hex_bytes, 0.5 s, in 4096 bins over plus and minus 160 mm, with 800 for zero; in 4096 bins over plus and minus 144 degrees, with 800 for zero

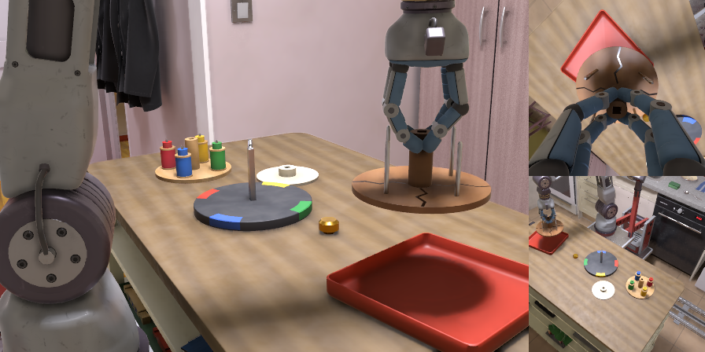R 186 176 702, 0 100 1, -99 0 12, 0, tips 19 -5 145, 18 8 145, -18 6 145, -18 -5 146. Base. Camera 373, -1 30 96, 100 4 0

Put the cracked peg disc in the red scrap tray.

981699BC27FE7FC831FFF800800800800800800800800800800800800800800800
